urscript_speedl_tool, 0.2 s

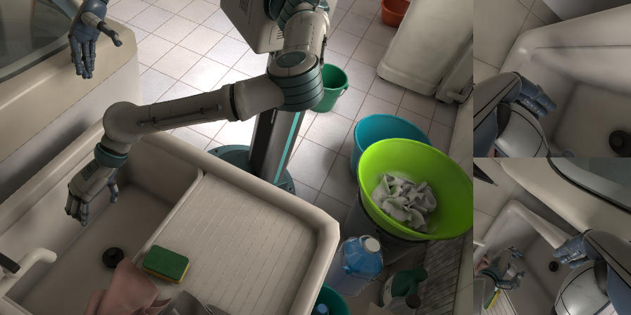R -251 554 703, 54 34 -77, -74 63 -23, 93, tips 15 -10 122, 21 103 119, 4 105 123, -13 105 119, -28 101 98. L -232 757 443, 12 98 -14, 83 -3 55, 56, tips 15 -12 122, 21 -83 123, 4 -83 123, -13 -84 119, -28 -85 106. Camera 1566, 8 78 62, 99 -11 0

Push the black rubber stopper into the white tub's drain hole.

speedl(in_tool([0.000, 0.000, 0.000, 0.00, 0.00, 0.00]), a=5) # right
rq_move(0) # right
set_thumb([0.000, 0.000, 0.000]) # right
set_index([0.000, 0.000, 0.000]) # right
set_middle([0.000, 0.000, 0.000]) # right
set_ring([0.000, 0.000, 0.000]) # right
set_little([0.000, 0.000, 0.000]) # right
speedl(in_tool([0.023, 0.031, -0.174, 0.00, 0.00, 0.00]), a=5) # left
rq_move(100) # left
set_thumb([0.000, 0.000, 0.000]) # left
set_index([0.000, 0.000, 0.000]) # left
set_middle([0.000, 0.000, 0.000]) # left
set_ring([0.000, 0.000, 0.000]) # left
set_little([0.000, 0.000, 0.000]) # left
